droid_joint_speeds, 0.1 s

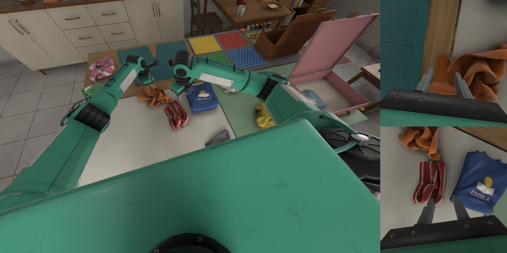R joints 59 33 -66 108 57 -99 36, 568 -124 982, 17 0 -99, 48 -87 8, 41. L joints 64 1 -60 38 55 -65 -64, 817 15 882, 27 -23 -93, -96 4 -28, 48. Torso joints 725. Base. Head -18 62. Camera 118 -21 1497, 44 -14 -88, -30 -95 0

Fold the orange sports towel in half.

[0.00, 0.00, 0.00, 0.00, 0.00, 0.00, 0.00, 0.63, -0.06, -0.08, 0.08, -0.23, 0.07, 0.12, -0.03, 0.56, 0.000, 0.000, 0.000, 0.00, 0.00, 0.00]
